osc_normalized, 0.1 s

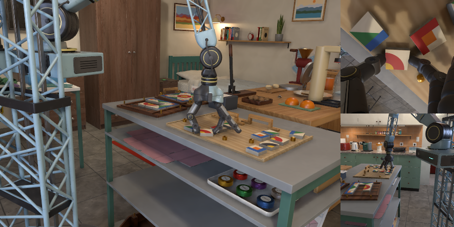R 336 -495 33, 1 0 -100, 48 -88 0, 46, tips 0 -36 176, 30 119 162, 0 34 178, -30 119 162. Camera -655 -899 373, 84 48 -26, 50 -86 3

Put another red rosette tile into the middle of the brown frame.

[0.003, 0.005, 0.032, 0.000, 0.000, 0.000, 0.60, 0.000, 0.000, 0.000, 0.000, -0.021, 0.013, 0.000, 0.000, 0.000, 0.000, -0.020, 0.012]
